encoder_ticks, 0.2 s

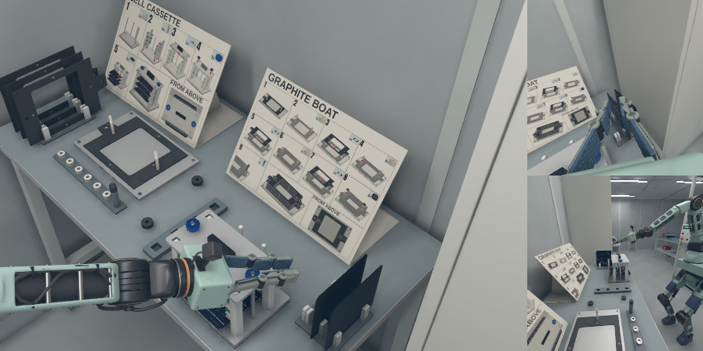R joints -9 24 -21 105 57 -24 -41, 709 -218 256, 77 -55 -33, -56 -83 6, 20. Torso joints 325. Base. Camera 146 -544 1135, 59 39 -70, 56 -83 1
1945,2324,1808,3245,2697,1771,1583,20,325,0,0,2048

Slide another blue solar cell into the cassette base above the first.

2091,2345,1850,3140,2537,2049,1594,20,325,0,0,2048
